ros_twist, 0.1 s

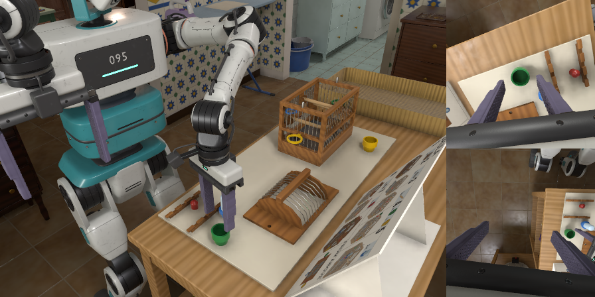R 420 -260 319, 0 0 -100, 0 100 0, 128. L 503 -2 92, 0 0 -100, -100 8 0, 65. Base. Camera 968 -373 670, -64 54 -55, 67 74 -5

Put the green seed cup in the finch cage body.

right_twist: {linear: {x: 0.000, y: 0.000, z: 0.000}, angular: {x: 0.00, y: 0.00, z: 0.00}}
right_gripper: {position: 0.128}
left_twist: {linear: {x: 0.002, y: 0.005, z: -0.036}, angular: {x: 0.00, y: 0.00, z: 0.00}}
left_gripper: {position: 0.065}
cmd_vel: {linear: {x: 0.000, y: 0.000}, angular: {z: 0.00}}
